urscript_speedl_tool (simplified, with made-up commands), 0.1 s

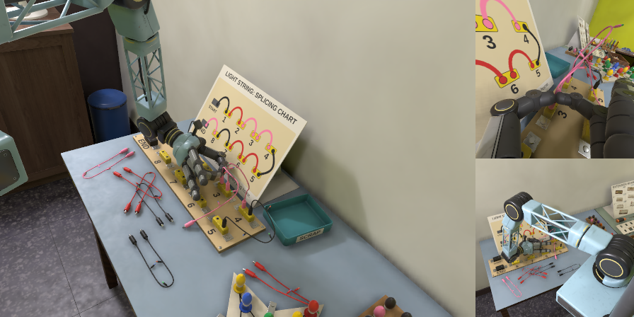R 13 677 798, 81 25 -52, -50 -16 -85, 0, tips 0 -11 159, 30 114 166, 0 9 161, -30 115 165. Base. Camera 751, 5 61 79, 100 -9 0

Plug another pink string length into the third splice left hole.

speedl(in_tool([-0.014, -0.008, 0.000, 0.00, 0.00, 0.00]), a=5)
rq_move(254)
set_thumb([0.000, 0.000, 0.000])
set_index([0.000, 0.000, 0.000])
set_middle([0.000, 0.000, 0.000])
set_ring([0.000, 0.000, 0.000])
set_base([0.000, 0.000, 0.00])
